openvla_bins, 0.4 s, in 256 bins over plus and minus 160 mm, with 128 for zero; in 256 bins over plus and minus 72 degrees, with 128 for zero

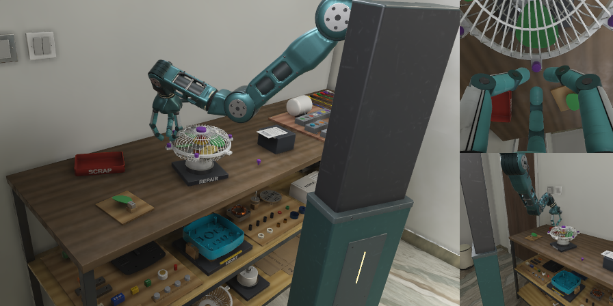R -212 -60 1320, -7 89 44, -9 43 -90, 22, tips 0 -19 152, 17 10 152, -17 10 153. Base. Camera 1530, 7 -90 -44

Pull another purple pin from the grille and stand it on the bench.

129 143 136 128 128 128 38 128 128 128 128 128 128 128 128 128 128 128 128
